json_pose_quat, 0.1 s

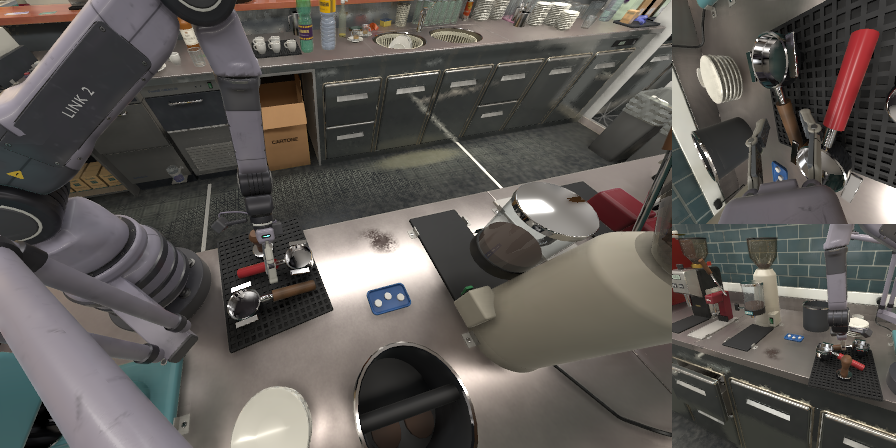R 149 -234 93, -51 -40 -76, 37 70 -61, 40. Camera 43 -463 557, 51 30 -81, 50 -86 0
{"arm": {"position": [0.149, -0.234, 0.093], "rotation": [0.199, -0.268, -0.900, 0.280], "gripper": 0.040}}

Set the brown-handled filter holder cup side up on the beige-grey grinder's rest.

{"arm": {"position": [0.135, -0.243, 0.072], "rotation": [0.198, -0.256, -0.905, 0.275]}}
